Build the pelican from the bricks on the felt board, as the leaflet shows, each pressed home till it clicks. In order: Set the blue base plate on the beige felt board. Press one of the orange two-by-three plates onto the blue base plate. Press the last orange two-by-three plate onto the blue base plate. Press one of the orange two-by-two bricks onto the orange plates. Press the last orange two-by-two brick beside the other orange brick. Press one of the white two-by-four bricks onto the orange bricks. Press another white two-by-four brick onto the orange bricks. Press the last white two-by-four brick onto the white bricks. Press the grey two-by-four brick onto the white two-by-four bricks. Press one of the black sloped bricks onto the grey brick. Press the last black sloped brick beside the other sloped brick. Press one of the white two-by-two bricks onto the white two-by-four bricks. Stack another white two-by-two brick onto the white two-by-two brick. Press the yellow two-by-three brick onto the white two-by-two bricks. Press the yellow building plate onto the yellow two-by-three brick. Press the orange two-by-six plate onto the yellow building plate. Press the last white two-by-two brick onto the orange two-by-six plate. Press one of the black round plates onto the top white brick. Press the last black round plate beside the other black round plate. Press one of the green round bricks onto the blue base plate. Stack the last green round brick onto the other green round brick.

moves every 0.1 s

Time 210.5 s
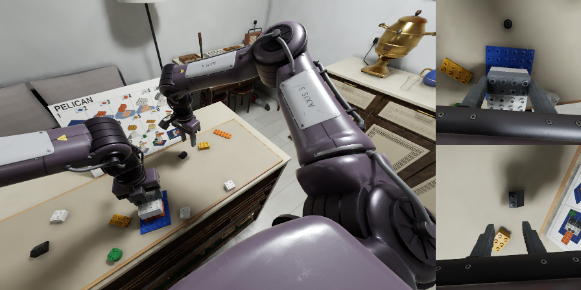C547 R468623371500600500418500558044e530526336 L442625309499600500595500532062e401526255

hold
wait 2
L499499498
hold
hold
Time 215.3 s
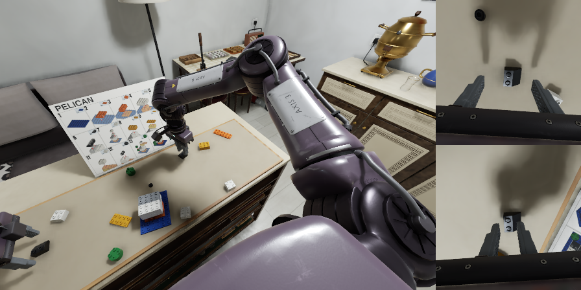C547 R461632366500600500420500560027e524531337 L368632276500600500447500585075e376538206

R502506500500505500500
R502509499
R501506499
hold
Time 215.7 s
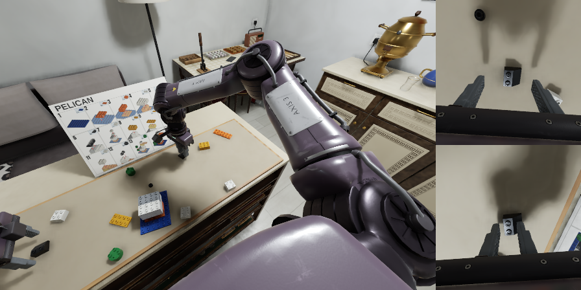C547 R461635366500600500422500562027e523533337 L368632276500600500447500585075e376538206

hold
hold
R502500500500500500473
hold
hold
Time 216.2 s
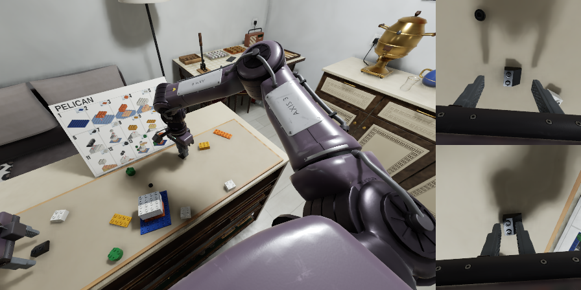C547 R461635367500600500422500562016e523533337 L368632276500600500447500585075e376538206

R501499499
hold
hold
R501492498
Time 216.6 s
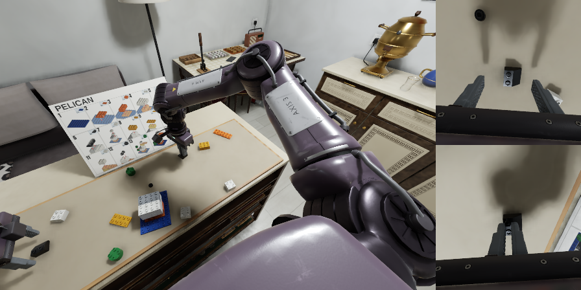C547 R461635366500600500422500562009e523533337 L368632276500600500447500585075e376538206

R500478495500501500500
R496470484500505500500 L502499499
R490471466500509500500
R485476452500512500500
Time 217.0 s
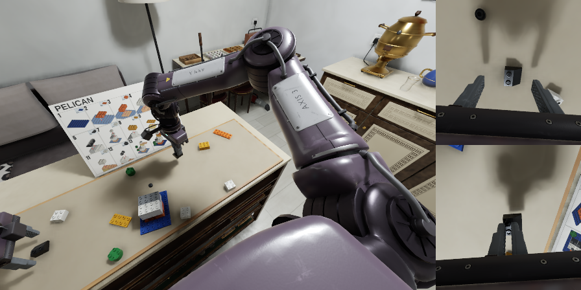C547 R458624359500600500427500568009e525528336 L368632276500600500447500585075e376538206

R483480447500514500500
R482483445500515500500
R482484446499515500500e484491492
R483484446499514500500e480487488
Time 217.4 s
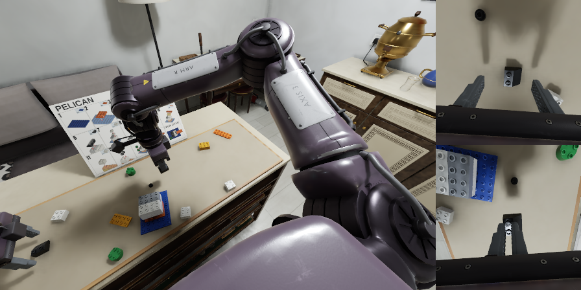C547 R449616333500600500445500584009e521524333 L368632276500600500447500585075e376538206

R483483446500514500500e479487486
R483486447500514500500e477486483
R484489449500514500500e476490484
R488498459499511501500e479500489
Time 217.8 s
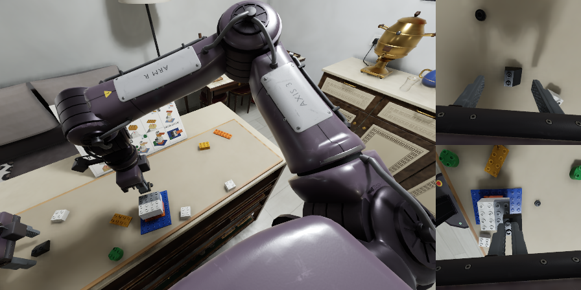C547 R441611310500600501463500593009e512518327 L369632276500600500447500585075e376538206

R494511478499506501500
R498514492499503500500
R501507499500501500500
R502501500
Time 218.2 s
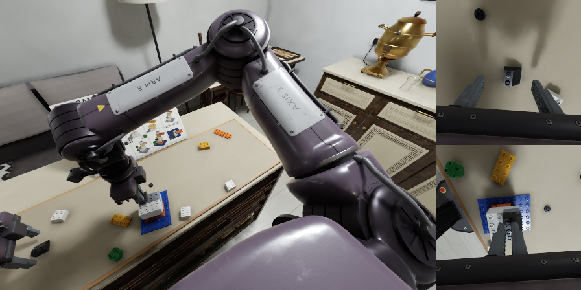C547 R440615306500600500467500594009e508521326 L369632276500600500447500585075e376538206

hold
hold
R502501499 L501506499500500500460
R503504499 L501511500500500500460
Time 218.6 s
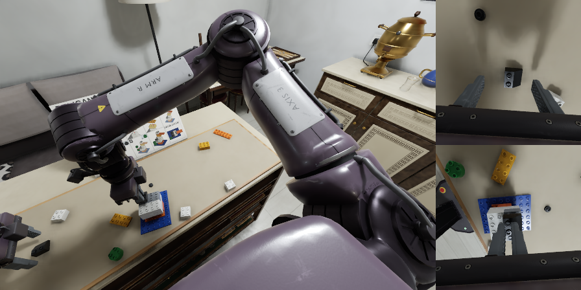C547 R440615306500600500467500594009e508521326 L368633276500600500447500585075e376538207

R503505499 L501508500500500500460
R502504500
R500501500 L502499499500500501460
R498500500 L502499499500500501472
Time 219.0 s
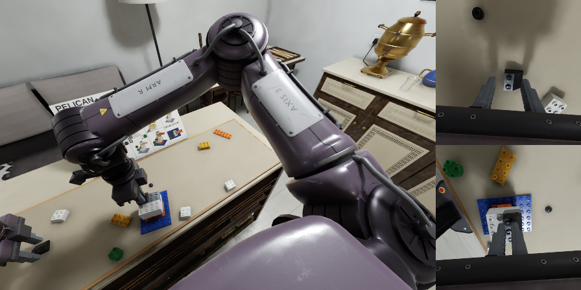C547 R440617306500600500467500594009e507521326 L369635276500600500447500585040e376539207

R501500500
R504500500
R502499498
R500499497
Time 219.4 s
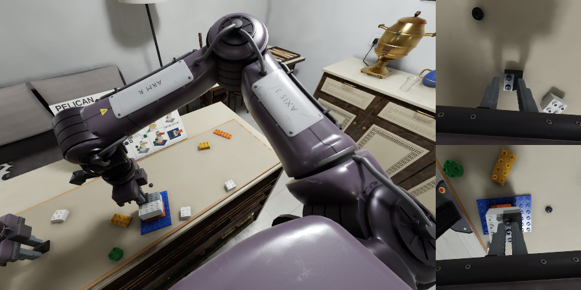C547 R440617306500600500467500594009e507522326 L369635276500600500447500585026e376539207

R500499499
R501501501
R503507501499501500500
R504513500498501499500
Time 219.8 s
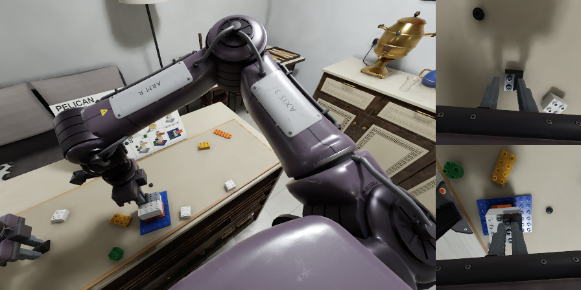C547 R439618306500600499468501595009e507522327 L368635276500600500447500585026e375539207

R504513500498500499500
R504510500
R503505500500500499500
R503499500502500500500
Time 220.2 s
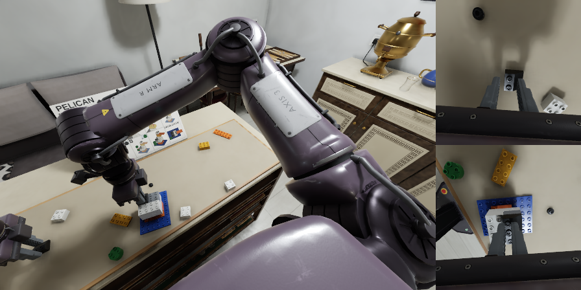C547 R439618306500600499468501595009e507523327 L368636276500600500447500585026e375539208

R503498500
R502498500
hold
hold
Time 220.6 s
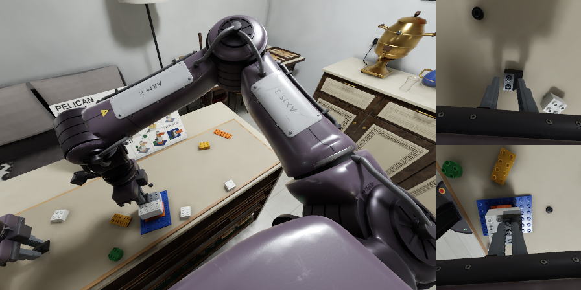C547 R440617306500600500468500595009e507522326 L369635276500600500447500585026e376539207

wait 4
L501499499
hold
hold
L501499500
R501499500500500500540 L501499500500499500473
hold
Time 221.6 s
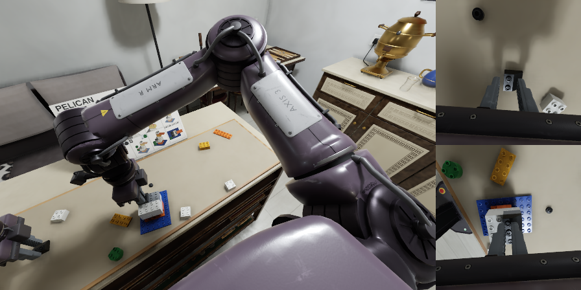C547 R440617306500600500468500595009e507522326 L368635276500600500447500585026e376539207

R502499499 L502499500500500500500
hold
hold
L501499499
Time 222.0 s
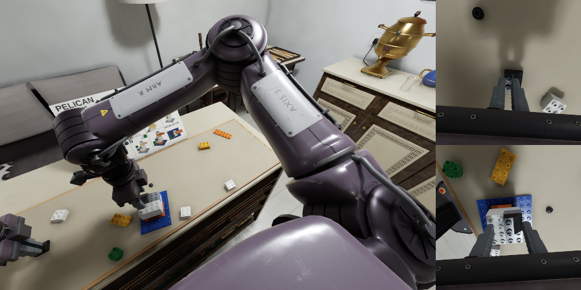C547 R440617306500600500468500595049e507522326 L368635276500600500447500585009e376539207

hold
hold
R506496501500502500500 L503492500
R513490504500507500500 L505479501
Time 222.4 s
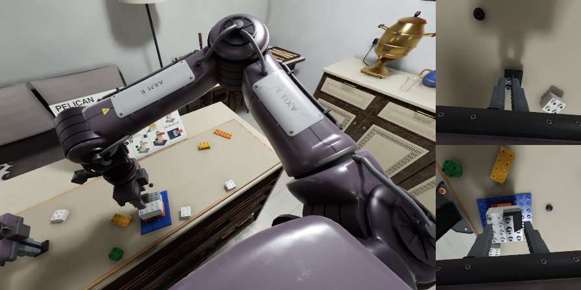C547 R441616307500600500470500595049e508522327 L369633276500600500447500585009e376539207

R527491509500515500500 L516471506500501500500
R545500514500524500500 L534472513500503500500e503486511
R556509518500531500500e548501518 L547476519500504500500e504486521
R560512520500533500500e551499514 L552481521500504500500e507482527
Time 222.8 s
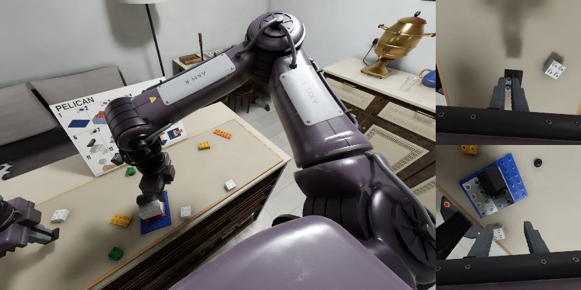C547 R461617313500600500509500600049e524522334 L384622282500600500450499587009e377533210

R559511518500533500500e553505512 L552484521500504500500e509481530
R558510517500533500500e556511510 L551485521500505500500e511484532
R557511518500533500500e558515505 L552485520500505499500e515481534
R558511519500533500500e560516500 L552485520500504499500e519480535
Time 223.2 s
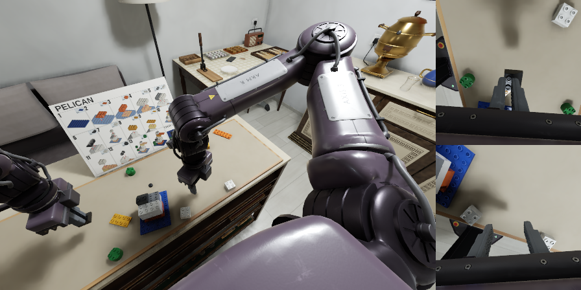C547 R486622321499600500556500583049e550526337 L406615291500600500457500590009e382525223

R558511518500533499500 L552485520500504500500
R558511518500533499500 L552485521500504500500e522486536
R548514515500528500500 L551485521500504499500e527482535
R531519509500518500500 L551485520500505499500e529485534
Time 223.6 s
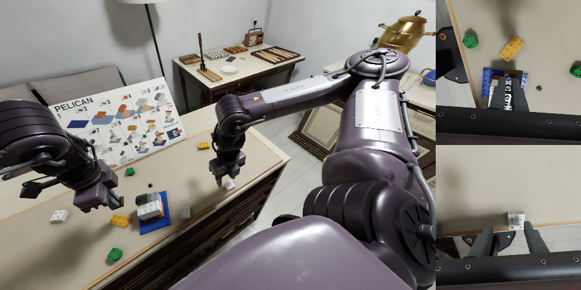C547 R507629328499600499586501550049e575535332 L428609301500600500462500593009e391517238

R515516504501509499500 L549488519500505500500e528491533
R505507502501503499500e502508500 L546493519501504500500e528497532
R500501500 L535501514501503499500e522502525
L520511506
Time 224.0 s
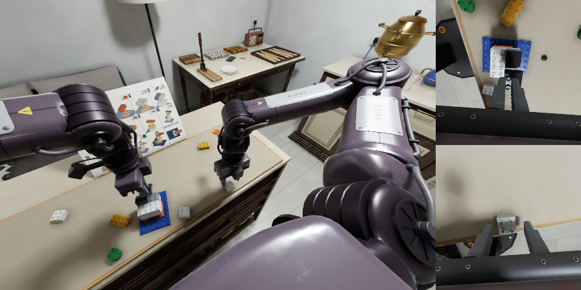C547 R510632329500600500589500546049e579538331 L446608308500600500468500595009e402514250

L508512501
L501506499
hold
hold
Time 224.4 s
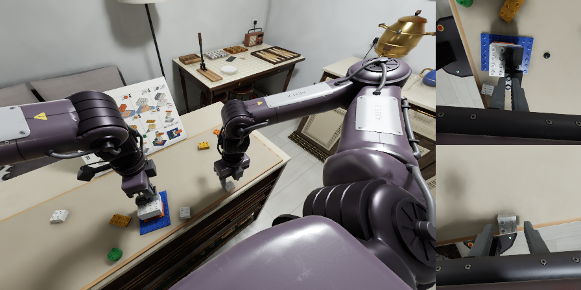C547 R510632329500600500589500546049e579538331 L447610309500600500468500595009e403516253

L500499499
hold
hold
R498499498 L498499498
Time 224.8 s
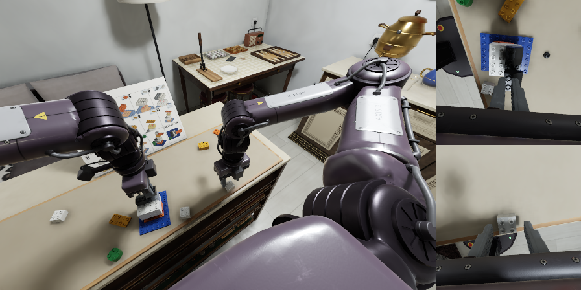C547 R510632329500600500589500546049e579538331 L447610309500600500468500595009e403516253

hold
hold
hold
hold
R500506498 L500506498
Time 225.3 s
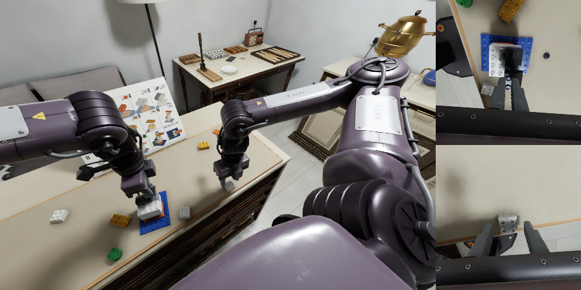C547 R509632329500600500589500546049e578538331 L447610309500600500468500595009e403516252

R500512496 L499512497
R500514497 L499513497
R500512499 L498510497
R500506499 L498507497
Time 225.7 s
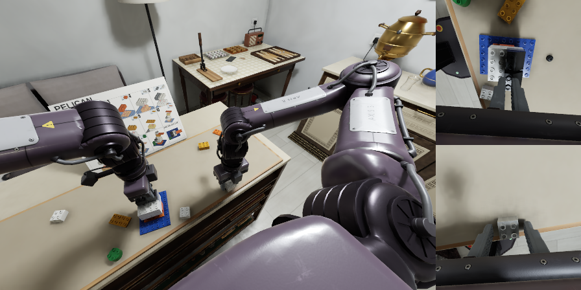C547 R509637329500600500589500546049e577540332 L446615308500600500468500595009e402519253

R501501498 L499504498
L499502500
L498500502
L499500502
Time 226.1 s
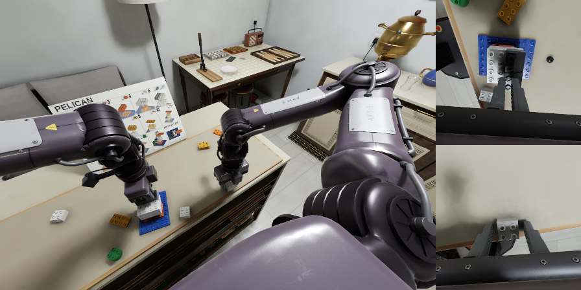C547 R510638329500600500589500546049e577540332 L446617309500600500468500595009e402520254

hold
L501500498
L501501496500500500500
L501508495499500500500
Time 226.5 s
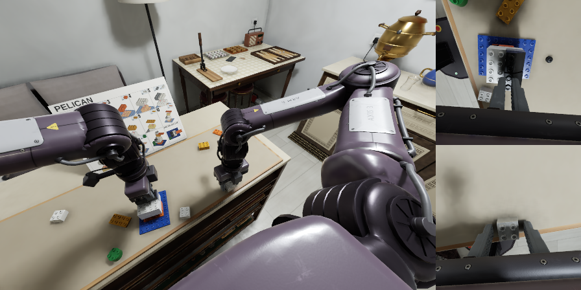C547 R510638328500600500589500546049e577540332 L446617309500600500468500595009e402520254

L501514496497500499500
L501513496
L501511496
L501506496500500500500
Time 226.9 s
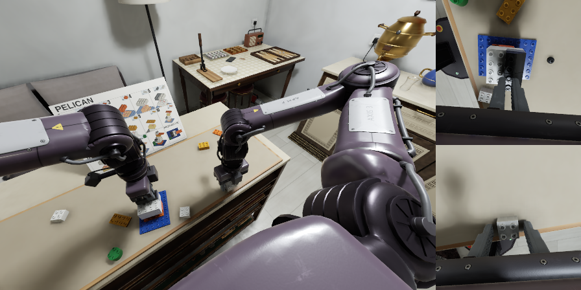C547 R510638329500600500589500546049e577540333 L446618309500600499467501594009e402521256

L501500497501500500500
L501499497
hold
L500499498
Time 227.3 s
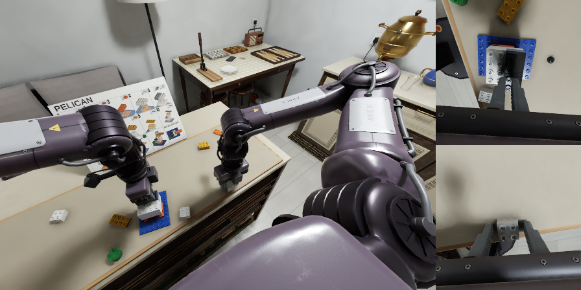C547 R510638328500600500589500546049e577540332 L446618308500600500467500595009e402521254

hold
hold
R500500499500500500460 L500499499500500500540
R500500499500500500460
R500499498500500500460
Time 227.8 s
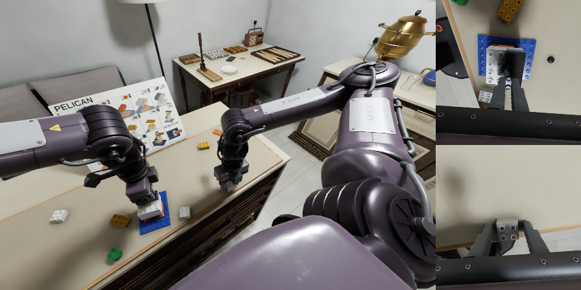C547 R510638328500600500589500546049e577540332 L446618308500600500467500594009e402521254

hold
hold
R500499499500500500464
hold
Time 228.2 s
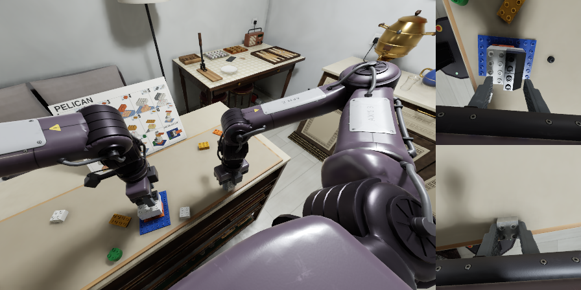C547 R510638328500600500589500546031e577540332 L446617308500600500467500595049e402521254

hold
R499497499 L499498498
R497487498 L496488498
R493475496 L489479497501501500500e498487490
R478470489500501500500 L470486495501502500500e490489483
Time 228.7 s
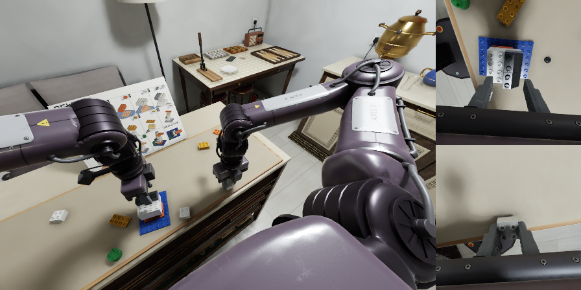C547 R508633328500600500589500546031e577538332 L444613308500600500468500595049e401518251

R463472483500503500500 L452499493500504500500
R453477479500503499500e448478514 L441508493500504500500
R450481478500503500500e443474508 L439512494500504500500
R450482478500503500500e444473502 L442512493500504500500
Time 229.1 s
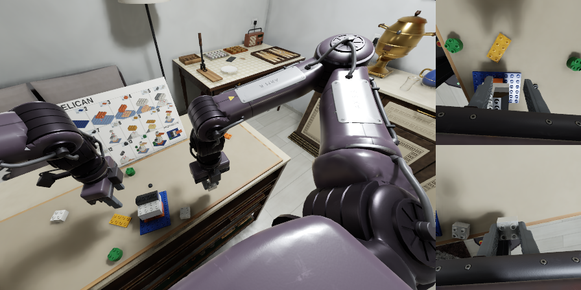C547 R490622320500600500591500542031e557528337 L421615306500600500473500596049e393518242

R452482478500503500500e446480499 L444511492500504500500
R453482478500503501500e449487496 L444511493500504501500
R452483478500504501500e450490493 L443512493500504501500e486516488
R452483478500504500500e450485486 L443512493500505501500e485521489
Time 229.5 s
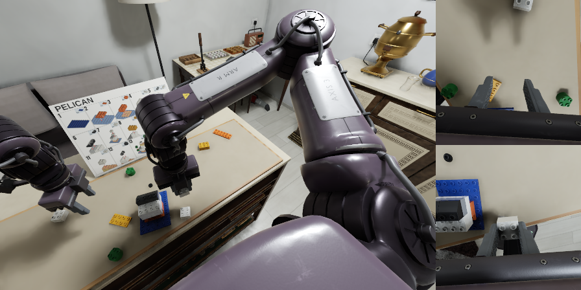C547 R468615311500600500593500538031e534521335 L396621304500600500480500598049e387522235

R451484478500503500500e452482480 L442512493500505500500e488520492
R453487480500503501500e455489480 L443512494501504500500
R459493481500503501500e460498483 L447513494500504501500e494519501
R475504488 L463516496500503501500
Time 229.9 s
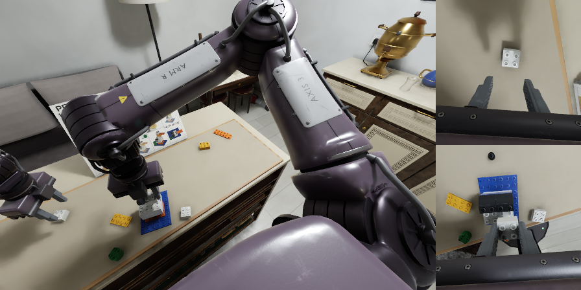C547 R448610302500600500594500533031e515516327 L371627301501600500486500599049e383531232

R490513495 L480519497
R499510500 L493511499500501501500
R502503500 L500502500
hold
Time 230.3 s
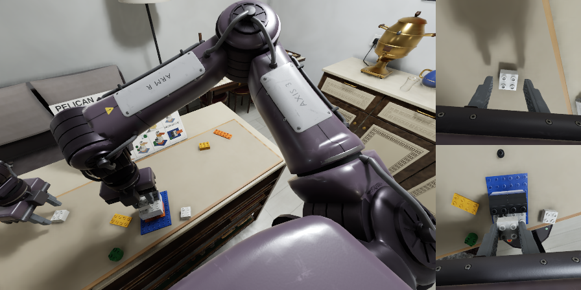C547 R445613301500600500594500533031e511518326 L365632300500600500488500599049e382534232

hold
hold
hold
R502500501 L503499500
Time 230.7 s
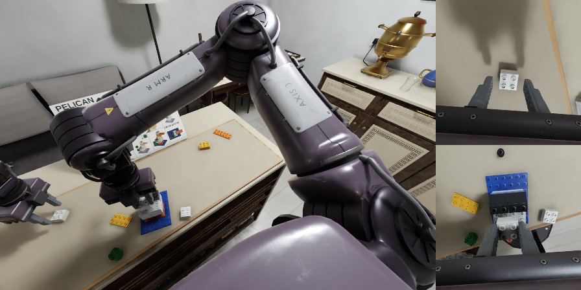C547 R445614301500600500594500533031e511518326 L365632300500600500488500599049e382534233

R503500501 L504499501
hold
hold
L501499499
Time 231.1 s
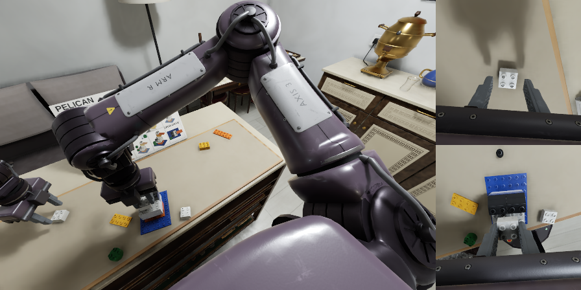C547 R445614301500600500594500533031e511518326 L365632301500600500488500599049e382534233

hold
R501503500 L502503499
R501509499 L504509500e499512503
R500512500 L504513500500501500500e498517503
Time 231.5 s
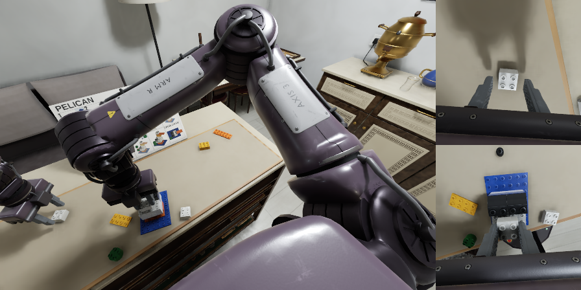C547 R445616301500600500594500533031e510519326 L366635301500600500488500599049e382536233

R500511501 L503513499e499513503
R500508501 L502509499e501506505
R501505501
R502503501
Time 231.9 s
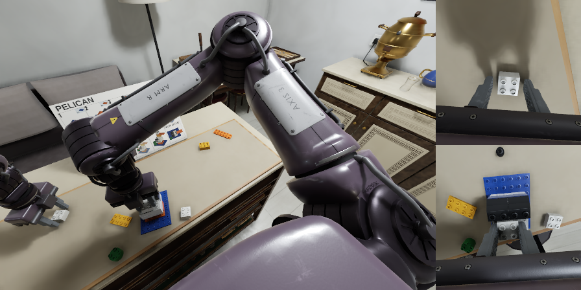C547 R445620302500600500594500533031e509521327 L366638301500600500489500599049e382539233

R504501501
R505501501
hold
hold
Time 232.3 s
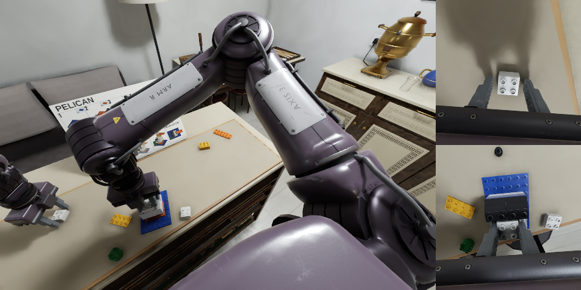C547 R445620302500600500594500533031e510521327 L366638301500600500489500599049e382539233

R501500499 L501499499
R500503499
R501507499
R501509499
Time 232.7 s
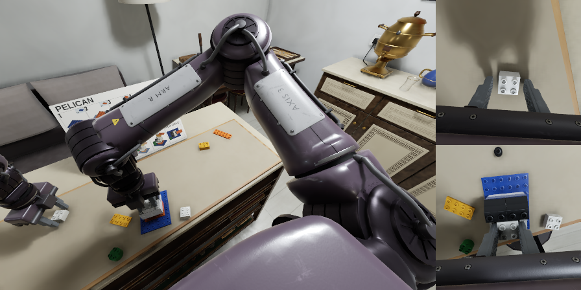C547 R445620302500600500595500533031e509522327 L366638301500600500489500599049e381539233

hold
R501505499
R501501499
R501500499
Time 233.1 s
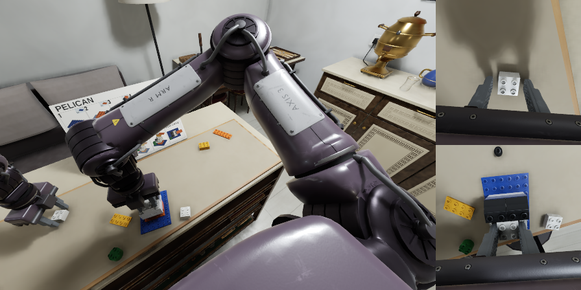C547 R445621302500600500594500533031e509522327 L366639301500600500489500599049e381539234

hold
hold
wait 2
R501500499500500500519 L501499500500500500460
L501499500500500500460
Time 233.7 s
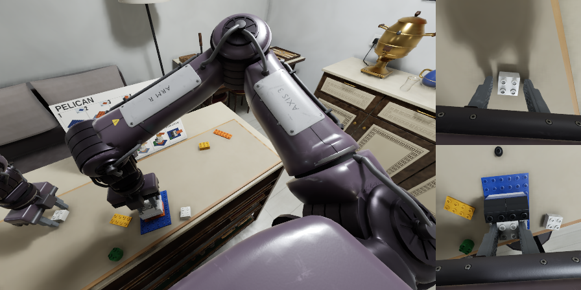C547 R445621302500600500594500533031e509522327 L366638301500600500489500599049e382539233

L502499499500500500460
L502499499
R502499499
L501499500500500501461
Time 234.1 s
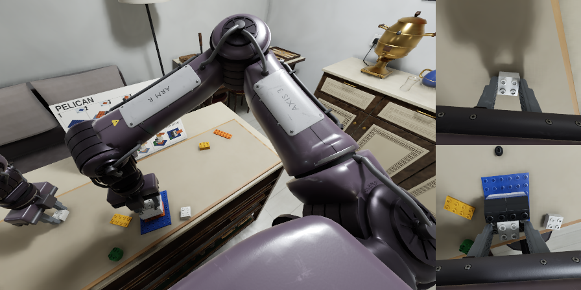C547 R445621301500600500594500533050e509522327 L366638301500600500489500599031e382539233

hold
hold
R501492501 L503493499
R502478503500499500500 L504481499
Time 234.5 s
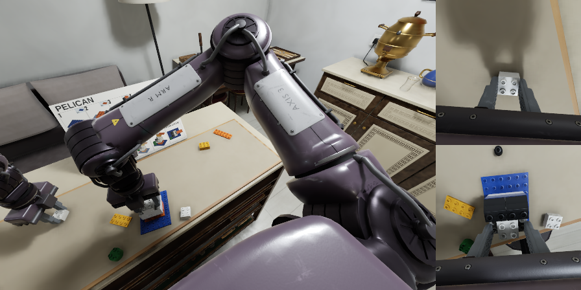C547 R445620301500600500594500533050e509521327 L366638301500600500489500599030e382539233

R508475515500493500500 L515472500500499500500
R519484535500483500500e526487506 L533471500500497500500
R525497551499477500500e531492509 L545475500500496500500
R527506557500474500500e529497509 L551480500500496500500
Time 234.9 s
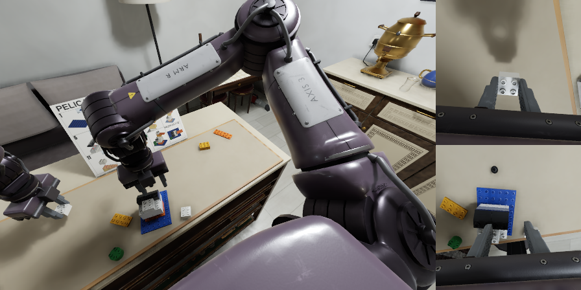C547 R451613316500600500585500552050e520516330 L378626301499600501485499599030e381533230

R526512557500473500500e525500508 L553484501500496499500
R525513556500473500500e521501506 L552484500500496499500e508485510
R526512556500473500500e520509509 L552484499499496500500e511483513
R527511557501473500500e520520513 L553485500500496500500e513483515
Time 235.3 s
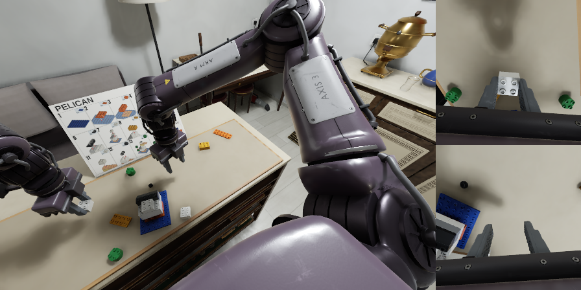C547 R462618340500600499557501582050e531517333 L401619301499600500479500598030e384527232

R527512557501473500500e518525514 L553485501500496499500e514483516
R526513556500473500500e513524511 L552484500499496499500e515485518
R525513556500473500500e508522509 L553484500500496500500e519483519
R525512555501474500500e503520507 L552485499500496500500e520484519
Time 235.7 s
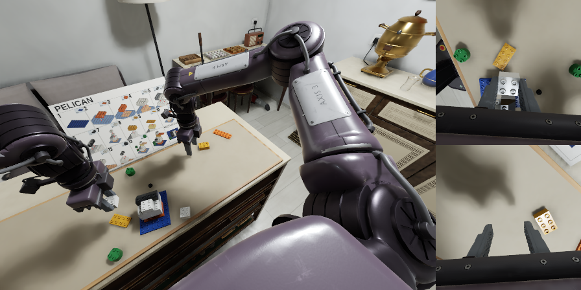C547 R472623363500600499525501597050e537527337 L420613301500600500474500597030e390519238

R521514545501478500500e498519506 L550488499500496499500e519491520
R514519530501485500500e494521505 L548493499500496499500
R507517515501491500500 L536501499
R502508504 L519511499500499500500
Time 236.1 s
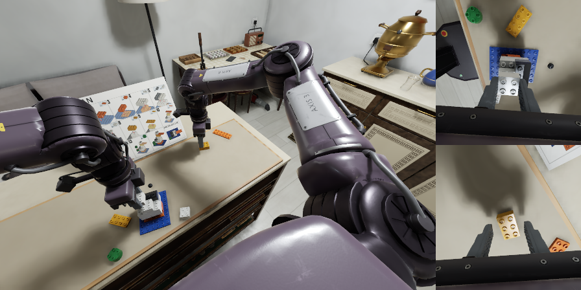C547 R480632380500600500496501600050e537534339 L443610301500600500468500595030e398517247

R499500499 L506512498
L500506498
hold
hold
